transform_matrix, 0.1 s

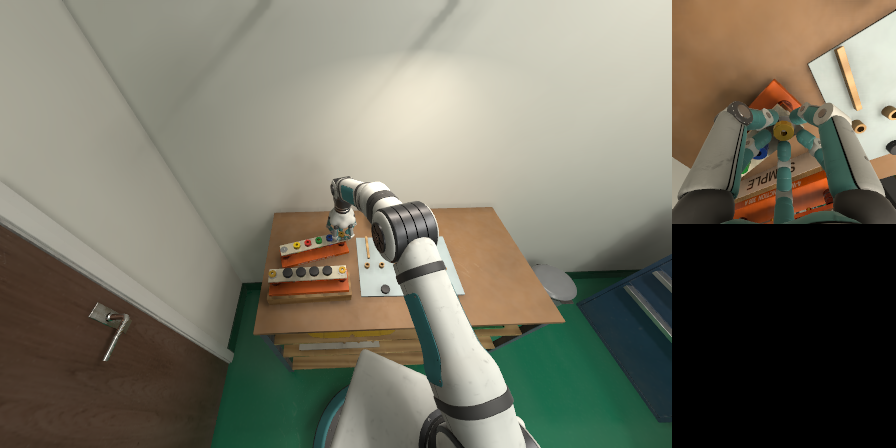R 598 437 945, 0 0 -100, -87 -49 0, 33, tips 0 -24 146, 24 -8 146, 14 20 146, -14 20 146, -24 -8 146. Base. Camera 15 220 1738, 60 25 -76, 39 -92 0
matrix: 0.486 -0.874 0.002 0.598 -0.874 -0.486 0.002 0.437 -0.001 -0.002 -1.000 0.945; gripper: 0.033; thumb: 0.000 -0.024 0.146; index: 0.024 -0.008 0.146; middle: 0.014 0.020 0.146; ring: -0.014 0.020 0.146; little: -0.024 -0.008 0.146
base: 0.000 0.000 0.000

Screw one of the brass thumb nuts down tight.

matrix: 0.479 -0.878 0.001 0.598 -0.878 -0.479 0.001 0.437 0.000 -0.001 -1.000 0.945; thumb: 0.000 -0.025 0.146; index: 0.023 -0.007 0.146; middle: 0.014 0.019 0.146; ring: -0.014 0.020 0.145; little: -0.023 -0.007 0.147
